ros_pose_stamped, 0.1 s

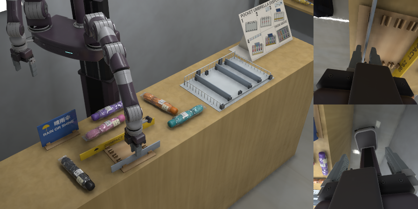R 348 -39 1209, 0 0 -100, 0 -100 0, 94. L 402 602 1010, -1 0 -100, -43 -90 0, 24. Base. Camera 1430 1267 2277, -68 -37 -63, -47 88 -1
right_pose: {position: {x: 0.3478, y: -0.0387, z: 1.2088}, orientation: {x: 1.000, y: 0.000, z: -0.001, w: 0.001}}
right_gripper: {position: 0.0940}
left_pose: {position: {x: 0.4016, y: 0.6017, z: 1.0100}, orientation: {x: 0.976, y: -0.218, z: -0.007, w: 0.000}}
left_gripper: {position: 0.0240}
base: {forward: 0.0000, left: 0.0000, turn_left: 0.000}

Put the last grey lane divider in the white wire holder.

right_pose: {position: {x: 0.3480, y: -0.0385, z: 1.2088}, orientation: {x: 1.000, y: 0.000, z: 0.000, w: 0.001}}
left_pose: {position: {x: 0.4019, y: 0.6024, z: 0.9915}, orientation: {x: 0.976, y: -0.218, z: -0.005, w: -0.004}}
